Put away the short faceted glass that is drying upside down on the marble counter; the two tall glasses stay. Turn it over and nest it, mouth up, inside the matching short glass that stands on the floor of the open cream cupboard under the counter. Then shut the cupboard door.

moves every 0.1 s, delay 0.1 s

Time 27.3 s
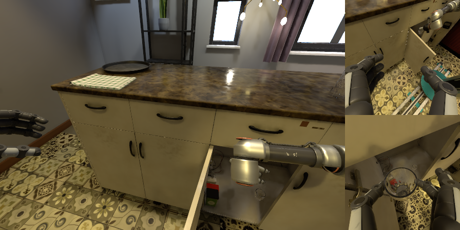C532 R584635357545566560579500439060t500457645i523578645m500535647r477578645e636573306 L417558315566560545556500417083t500551645i523450646m500450647r477450647e348577236 E486532

R500525500e499522501 L500524500e500522497
R500523499e499521501 L500523500e500521498
R500520499e500521500 L500521500e500521500
R500520500e500522500 L500521500e500522500
R500521500e500522500 L500521500e500522501
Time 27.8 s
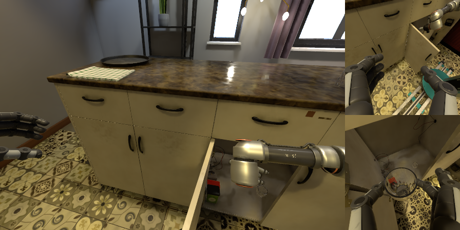C532 R584637357545566560579500439060t500457645i523578645m500535647r477578645e636574306 L417559315566560545556500417083t500551645i523450646m500450647r477450647e348578235 E486532

R500522500e500522500 L500522500e500523500
R500522500e500522500 L500523500e500523500
R500522500e500523500 L500523500e500523500
R499522500e500523500 L500522500e500522500
R499521500e500521500 L500520500e500521500
